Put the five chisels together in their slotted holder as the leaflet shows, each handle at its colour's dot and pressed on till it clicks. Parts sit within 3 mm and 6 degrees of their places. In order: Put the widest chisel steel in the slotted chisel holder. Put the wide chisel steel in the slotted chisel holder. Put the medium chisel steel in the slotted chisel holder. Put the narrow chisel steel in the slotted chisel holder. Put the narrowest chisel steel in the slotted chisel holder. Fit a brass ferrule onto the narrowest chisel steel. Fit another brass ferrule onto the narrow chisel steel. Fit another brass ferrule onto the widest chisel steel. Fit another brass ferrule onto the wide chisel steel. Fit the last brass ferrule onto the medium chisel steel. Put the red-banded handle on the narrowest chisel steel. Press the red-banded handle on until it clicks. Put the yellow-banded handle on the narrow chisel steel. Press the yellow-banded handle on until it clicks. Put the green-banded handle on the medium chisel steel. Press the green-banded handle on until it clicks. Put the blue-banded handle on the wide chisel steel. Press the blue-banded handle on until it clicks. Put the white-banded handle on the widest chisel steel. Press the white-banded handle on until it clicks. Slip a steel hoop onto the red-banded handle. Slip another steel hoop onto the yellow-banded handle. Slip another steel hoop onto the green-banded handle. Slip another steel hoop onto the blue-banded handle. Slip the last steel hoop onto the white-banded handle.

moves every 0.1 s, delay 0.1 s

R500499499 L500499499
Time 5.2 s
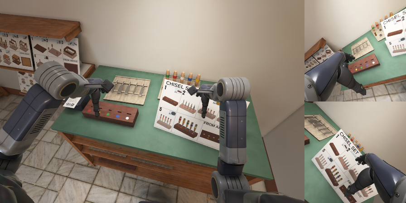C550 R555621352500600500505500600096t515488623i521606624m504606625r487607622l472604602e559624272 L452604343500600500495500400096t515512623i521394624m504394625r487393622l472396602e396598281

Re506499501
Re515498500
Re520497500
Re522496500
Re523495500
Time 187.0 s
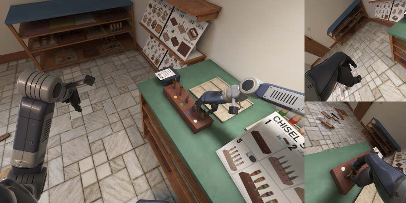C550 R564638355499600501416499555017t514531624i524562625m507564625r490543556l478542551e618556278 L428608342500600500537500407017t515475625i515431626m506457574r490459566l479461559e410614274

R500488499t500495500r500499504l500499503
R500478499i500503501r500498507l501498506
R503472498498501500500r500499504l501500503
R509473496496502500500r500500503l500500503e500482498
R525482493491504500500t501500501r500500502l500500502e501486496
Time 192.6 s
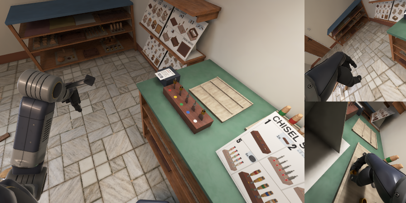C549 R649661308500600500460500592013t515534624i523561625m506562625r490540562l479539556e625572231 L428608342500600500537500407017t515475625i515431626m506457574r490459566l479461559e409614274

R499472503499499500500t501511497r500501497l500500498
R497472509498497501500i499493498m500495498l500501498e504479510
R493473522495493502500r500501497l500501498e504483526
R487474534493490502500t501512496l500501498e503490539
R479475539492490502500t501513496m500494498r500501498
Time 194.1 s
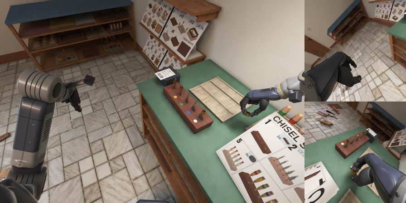C550 R606627346496598479426511567012t515534624i523560625m506561625r490543556l478542551e622552268 L428608342500600500537500407017t515475625i515431626m506457574r490459566l479461559e409614274

R451492516503494501500
R451493516504495501500e491498517
R452495516505496500500e490497518
R452497517506496500500e489499518
R452499518507496500500e487500520
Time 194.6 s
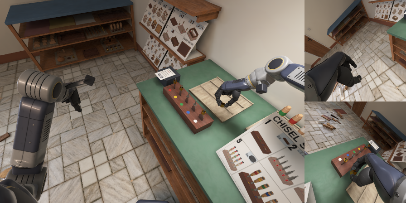C550 R579624357497599485420506559012t515534624i523560625m506561625r490543556l478542551e618550277 L428608342500600500537500407017t515475625i515431626m506457574r490459566l479461559e409614274

R454501520508497499500e485501522
R457502520509498498500e485503521
R467503516507498499500e487504517
R479503512505499499500
R490502506503500500500
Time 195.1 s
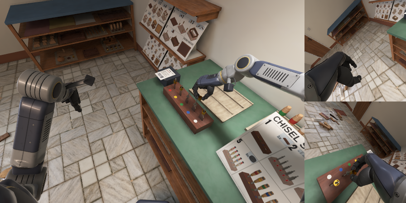C550 R558625368500600498417501555012t515534624i523560625m506561625r490543556l478542551e611550288 L428608342500600500537500407017t515475625i515431626m506457574r490459566l479461559e410614273

hold
R501499499501500500500
hold
hold
R500501498501500500500t500514496m500494498
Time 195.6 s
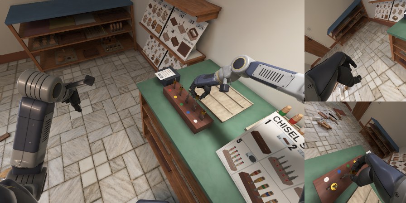C550 R556626369500600500417500555012t515534624i523560625m506561625r490543556l478542551e609551290 L428608342500600500537500407017t515475625i515431626m506457574r490459566l479461559e410614273

R500502497501500501500
R500504497
R500505498
R500505499
R500505499
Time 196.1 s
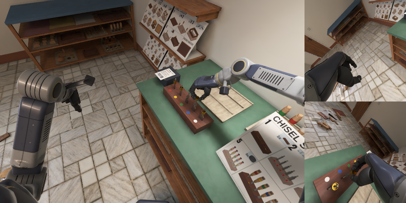C550 R556628369499600501417498556012t514534624i523560625m506561625r490543556l478542551e610552289 L428608342500600500537500407017t515475625i515431626m506457574r490459566l479461559e410614273

R499504499
R500504499
R500505499
R500505499
hold
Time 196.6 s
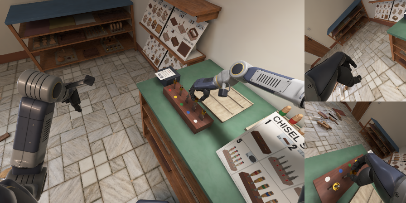C550 R556631369499600501417498555012t514534624i523560625m506561625r490543556l478542551e610555289 L428608342500600500537500407017t515475625i515431626m506457574r490459566l479461559e410614273

hold
hold
R500506499
R501512499t501511497i499494499m500495498e497505504
R501514499t500504499i500498499m500498499e497507503
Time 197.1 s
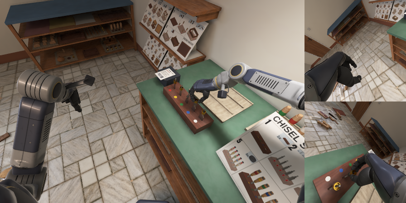C550 R556633369499600501417498555012t514534624i523560625m506561625r490543556l478542551e610556289 L428608342500600500537500407017t515475625i515431626m506457574r490459566l479461559e410614274

R500512499t500499500i500501500m500501500
R499508498t500498500i500502500m500502500
Rt500497500i500503500m500503500
Rt500496500i500504500m500504500
R500497499t500494500i500506500m500505500r500500503l501498502
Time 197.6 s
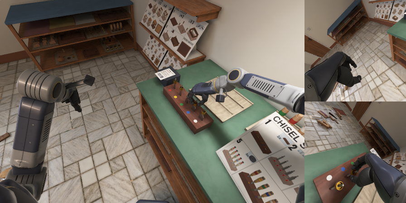C550 R556638369499600501417498555018t514530624i523563625m506564625r490543556l478542551e609559290 L428608342500600500537500407017t515475625i515431626m506457574r490459566l479461559e410614273

R500488499t501495500r500499504l501497503
R500479499r500498507l500499504
R500476499r500499504l500499503
R500479499r499501503
R500487499r500500502l500500502e499489500
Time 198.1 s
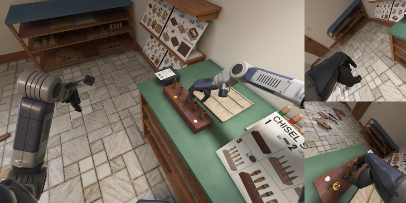C550 R557630369499600501417498556028t515525624i523568625m506569625r490541563l478539556e610555289 L428608342500600500537500407017t515475625i515431626m506457574r490459566l479461559e410614273

Rr500500502l501500502e498495502
hold
Rr500499501l500500502
Rr500499501l500500502
Rr500499501e502510498
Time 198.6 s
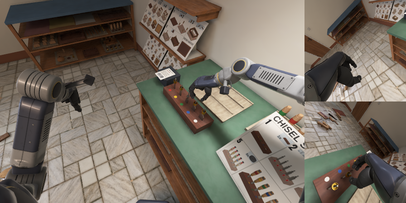C550 R557627369499600501417498555029t515525624i523568625m506569625r490541565l479539558e610552289 L428608342500600500537500407017t515475625i515431626m506457574r490459566l479461559e409614274

Re504521497 Le500500499
Re503525496
Re502527495
Re500528496
Re499521497
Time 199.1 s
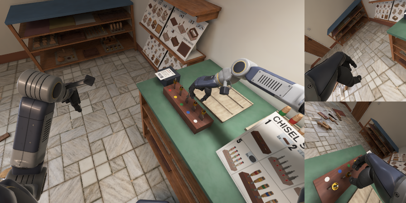C550 R557628369499600501417498555029t515525624i523568625m506569625r490540566l479539559e612562287 L428608342500600500537500407017t515475625i515431626m506457574r490459566l479461559e409614273

hold
hold
R505493498501506500500
R513487497501512500500
R524485495501518500500
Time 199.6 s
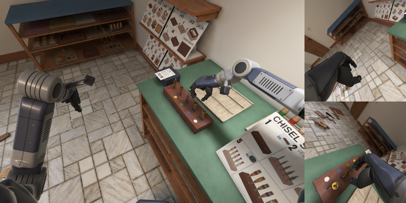C550 R558626368499600502421498561029t515525624i523568625m506569625r490540566l479539559e613566284 L428608342500600500537500407017t515475625i515431626m506457574r490459566l479461559e410614273

R532487493501523500500e517479477
R537490491501525501500e516478475
R537491491501525501500e514479476
R537493491501525501500e510476478
R537495490500525501500e507477481
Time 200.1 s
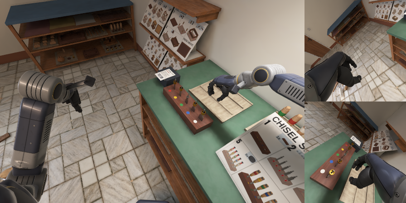C549 R576621365499600504454496589029t515525624i523568625m506569625r490540566l479539559e621556272 L428609342500600500537500407017t515475625i515431626m506457574r490459566l479461559e410615273

R537495490500526501500e505477482
R537496490500526501500e503478485
R537498488500525501500e502481486
R537498488501525501500e501484487
R537499488501526501500
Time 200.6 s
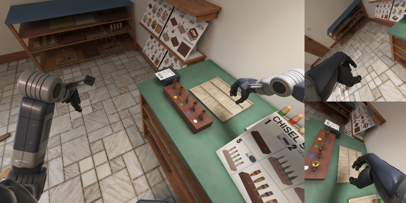C549 R598619359499600505501495600029t515525624i523568625m506569625r490540566l479539559e624543262 L428608342500600500537500407017t515475625i515431626m506457574r490459566l479461559e409614273

R536500488500526501500
R536500487500525501500
R537501486500525501500e501498493
R536502486500526501500e501499495
R536502485499526501500e501500497
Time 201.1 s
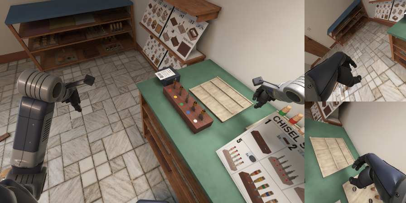C549 R618619352500600506548495588029t515525624i523568625m506569625r490540566l479539559e625540255 L428608342500600500537500407017t515475625i515431626m506457574r490459566l479461559e409614274

R535503485499525501500e501502498
R535505484500525501500e501503498
R535506483500525501500e501504499
R535505483499525501500e500503503
R534506482499525501500
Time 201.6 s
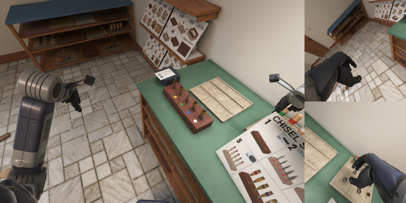C549 R638622344500600505583497555029t515525624i523568625m506569625r490540566l479539559e625541253 L428608342500600500537500407017t515475625i515431626m506457574r490459566l479461559e409614274

R532508481499525501500
R532509480499525500500
R531510480499525500500e500509507
R530511478500525501500e500508507
R528512477500526501500
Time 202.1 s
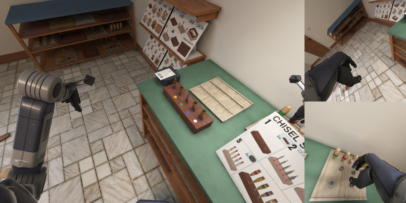C549 R656627333500600504599500510029t515525624i523568625m506569625r490540566l479539559e626545255 L428608342500600500537500407017t515475625i515431626m506457574r490459566l479461559e409614274

R527514476499525500500
R524516475498525501500
R521517472499525501500
R518519471499525500500e499516507
R513521470498525500500e498516510
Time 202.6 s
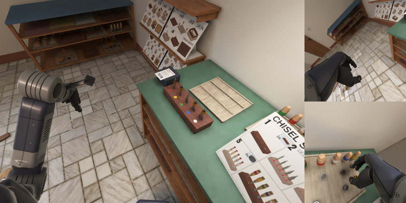C549 R670636319499600503593502463029t515525624i523568625m506569625r490540566l479539559e626553257 L428608342500600500537500407017t515475625i515431626m506457574r490459566l479461559e409614273

R507522471499525500500e498516508
R502523470499525500500
R497522471498524500500
R494518478499519500500
R493512485499513500500
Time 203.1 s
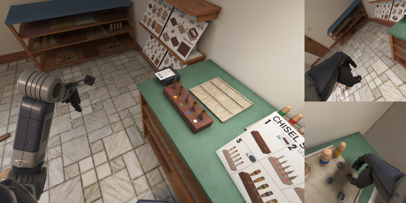C549 R672649303500600500566501425029t515525624i523568625m506569625r490540566l479539559e625562259 L428608342500600500537500407017t515475625i515431626m506457574r490459566l479461559e409614274

R495505492
R498500498500502500500
R499499499500500500500
hold
R500500499
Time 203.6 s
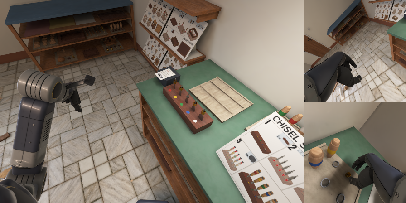C549 R670652301499600500559500419029t515525624i523568625m506569625r490540566l479539559e625565259 L428608342500600500537500407017t515475625i515431626m506457574r490459566l479461559e409614274

R500505498
R499511497
R498516498
R499518499
R499516498
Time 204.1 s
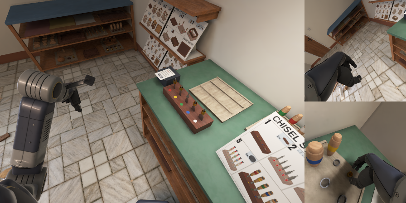C549 R670657300499600500559500420029t515525624i523568625m506569625r490540566l479539559e624569260 L428608342500600500537500407017t515475625i515431626m506457574r490459566l479461559e409614274

R499512498
R499506499
hold
hold
Rt500504500i500496500m500496500
Rt500505500m500495500
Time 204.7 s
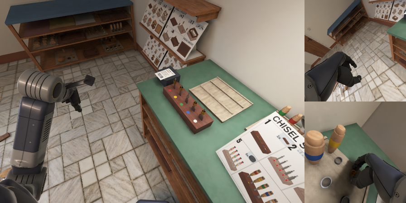C549 R670662300499600500560500420028t515525624i523568625m506569625r490540566l479539559e623573261 L428608342500600500537500407017t515475625i515431626m506457574r490459566l479461559e409614274

Rt500505500i500495500m500495500
Rt500504500i500495500m500495500
Ri500499500m500499500
Rt500508498i500497499m500497499r500500498l500501499
Rt501513496i499494498m500495498r500500497l501500497
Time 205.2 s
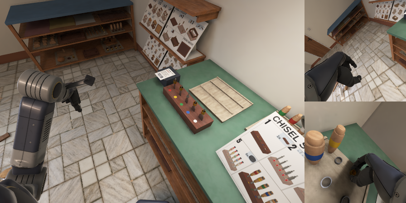C549 R670662300499600500560500420016t515531624i524563625m506562625r490540566l479539559e623573261 L428608342500600500537500407017t515475625i515431626m506457574r490459566l479461559e409614274

Rt501507498i499496499m500497499r500500497l501500497
Ri499495499m500497499r500500497l501501497
Rt501506498r500500497l501500498
R499497499t501507498m500496499r500500497l500500498
R498489501t501508498r500500497l500500498e502492502
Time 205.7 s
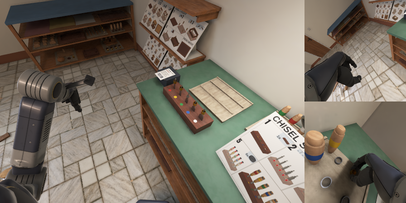C549 R670662300499600500560500420013t515533624i523562625m506561625r490540561l479540555e623573261 L428608342500600500537500407017t515475625i515431626m506457574r490459566l479461559e409614274

R495481504500498501500t501509497i499494498m500496498l500500498e503484500
R486476514499495503500r500501498l500501498
R476475525498492505500
R469476531498491506500
R466478533499490506500t501509498m500496499r499501499l500501499
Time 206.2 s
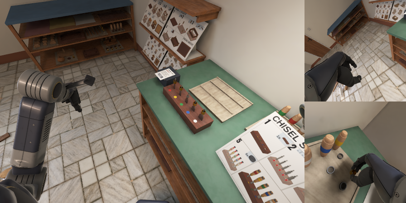C549 R663651309494600498566502425012t515533624i523561625m506560624r491541558l479540552e624566263 L428608342500600500537500407017t515475625i515431626m506457574r490459566l479461559e409614274

R465480532500490505500
R464481531500490504500e493487518
R463482531500489504500r500501499l500501499
R462483531500489504500
R461485530501490504500
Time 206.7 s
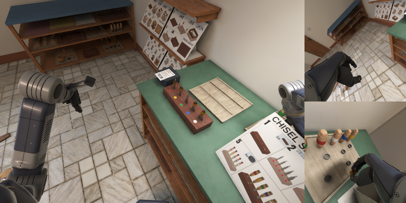C549 R643642327486599495579508440013t515533624i523561625m506560625r490542556l478542551e621560272 L428609342500600500537500407017t515475625i515431626m506457574r490459566l479461559e410615273

R460484530501489503500e489492520
R460485529502489502500e488492521 Le500500502
R459486528502489502500e488495521
R459487528502489502500e485495521
R458487528502489501500e483495522
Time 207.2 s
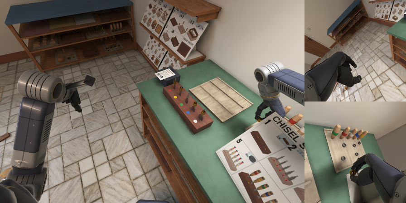C550 R621633343483598494590513458012t515533624i523561625m506560625r490542556l478542551e615556282 L428608342500600500537500407017t515475625i515431626m506457574r490459566l479461559e410614273

R457487527502488500500e482495521
R457488526502488500500e480496522
R457489526503488500500e479498522
R456490525503488499500e477497521
R455492524503488499500e474496522
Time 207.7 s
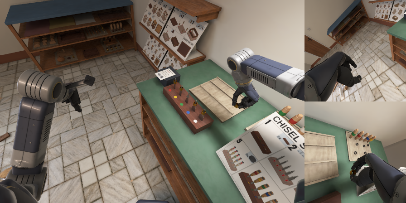C550 R598627359484599494597514480012t515533624i523561625m506560625r490542556l478542551e605553294 L428608342500600500537500407017t515475625i515431626m506457574r490459566l479461559e410615273

R455492524503488498500
R455493523503487498500
R454495522503487497500
R453497521503487496500e464501520
R453498521503487496500e462501518
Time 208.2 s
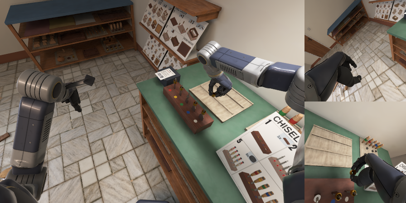C550 R573624373490599496599510504013t515533624i523561625m506560625r490542556l478542551e590552305 L428608342500600500537500407017t515475625i515431626m506457574r490459566l479461559e410614273

R453500519503487496500e461503516
R455503517503487495500e461505513
R465505512503490496500
R476505506502493497500
R489502503
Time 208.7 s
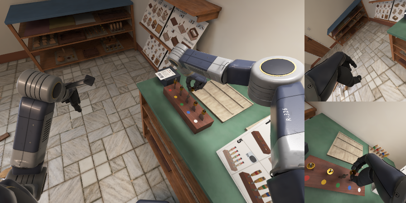C550 R551625382499600499597501526013t515533624i523561625m506560625r490542556l478542551e571554313 L429608342500600500537500407017t515475625i515431626m506457574r490459566l479461559e410614273

hold
hold
hold
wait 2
R501499498
hold
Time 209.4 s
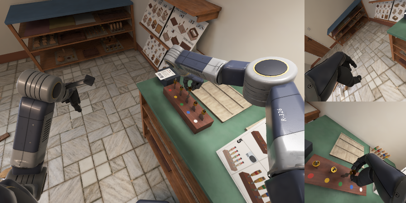C550 R549626383500600500596500528013t515533624i523561625m506560625r490542556l478542551e568555314 L428608342500600500537500407017t515475625i515431626m506457574r490459566l479461559e410614273

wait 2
R501500499
R502502499500500499500
R502504498
R501504498
R501504499
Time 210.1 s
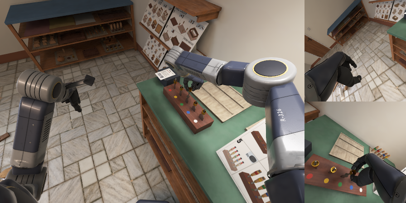C550 R550627383501600499596499528013t515533624i523561625m506560625r490542556l478542551e568555314 L428608342500600500537500407017t515475625i515431626m506457574r490459566l479461559e410614273

R501505499
R501505499
R500505499
R500505498
R501505498
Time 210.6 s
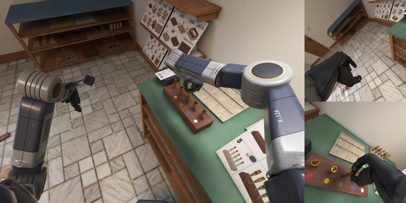C550 R550630383501600499596499528013t515533624i523561625m506560625r490542556l478542551e568557314 L428608342500600500537500407017t515475625i515431626m506457574r490459566l479461559e410614273

R501503499
hold
hold
hold
R500506498
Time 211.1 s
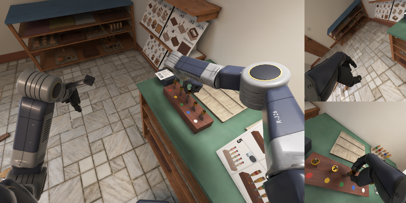C550 R550631383501600499596499528013t515533624i523561625m506560625r490542556l478542551e568558314 L428608342500600500537500407017t515475625i515431626m506457574r490459566l479461559e410614273

R500513498t501507498i500496499r500501500
R500515498t500502500i500499500m500499500r500501500
R500512498t500499500i500501500m500501500r500499500
R499506499t500498500i499502500m500502500r500499500
R500502499t500497500i500503500m500504500
